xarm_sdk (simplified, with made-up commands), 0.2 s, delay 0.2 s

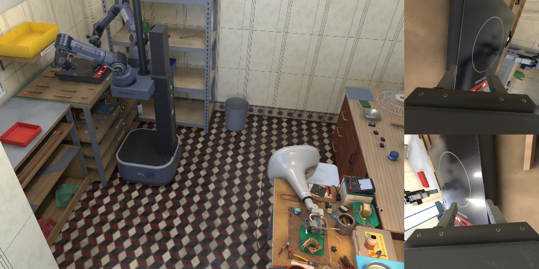R 490 -264 120, 3 74 -67, -9 -66 -74, 60. L 488 28 122, 4 -74 -67, 10 -67 74, 60. Base. Camera -837 2081 1316, 14 -77 -62, -98 -19 1
right.set_servo_cartesian([490.2, -264.2, 120.4, -132.1, 2.9, -4.8])
right.set_gripper_position(463)
left.set_servo_cartesian([487.6, 27.5, 122.4, 132.3, 2.8, 5.4])
left.set_gripper_position(466)
base.move(0.0, 0.0, 0.0)

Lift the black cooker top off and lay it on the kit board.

right.set_servo_cartesian([489.9, -243.2, 89.3, -132.1, 2.9, -4.8])
left.set_servo_cartesian([488.6, 7.9, 89.2, 132.3, 3.0, 5.4])
base.move(-0.2, -0.2, 0.0)
